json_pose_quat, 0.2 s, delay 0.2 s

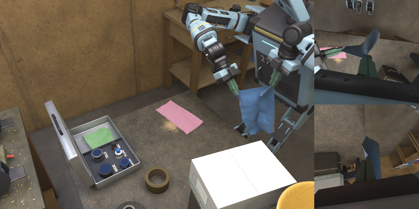R 397 33 234, -14 69 -71, -99 -17 2, 2. L 356 163 353, 3 -8 -100, 11 99 -7, 1. Base. Camera 1155 638 930, -38 -66 -65, -87 50 0
{"right": {"position": [0.397, 0.033, 0.234], "rotation": [0.238, -0.703, 0.599, 0.300], "gripper": 0.002}, "left": {"position": [0.356, 0.163, 0.353], "rotation": [0.019, 0.054, 0.998, -0.038], "gripper": 0.001}, "base": [0.000, 0.000, 0.000]}

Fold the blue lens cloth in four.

{"right": {"position": [0.381, 0.009, 0.246], "rotation": [0.187, -0.718, 0.629, 0.234], "gripper": 0.003}, "left": {"position": [0.345, 0.170, 0.334], "rotation": [0.023, 0.164, 0.985, -0.043], "gripper": 0.003}}
